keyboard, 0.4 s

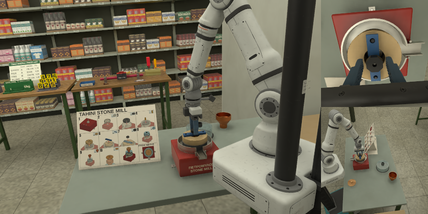R 119 471 1027, 0 100 0, 16 0 -99, 44. Base. Camera 648, -3 32 95, 100 8 0

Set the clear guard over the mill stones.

> d1 r29 w3 z12
